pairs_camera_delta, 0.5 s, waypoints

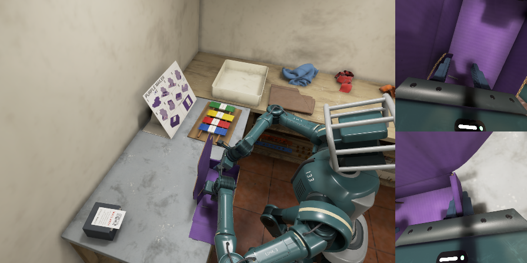R 96 180 1268, -53 51 68, 28 -65 71, 9. L 63 286 1129, -20 41 89, 95 32 7, 50. Base. Camera 1803, 3 -73 -69

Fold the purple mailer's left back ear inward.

R: position x=-1 y=+5 z=+5 rotation rx=+0.2 ry=-0.1 rz=+0.3 grip=-9 | L: position x=+42 y=+21 z=-92 rotation rx=+8.9 ry=+15.6 rz=-7.0 grip=-48 | base forward=+0 left=+1 turn_left=+0.0
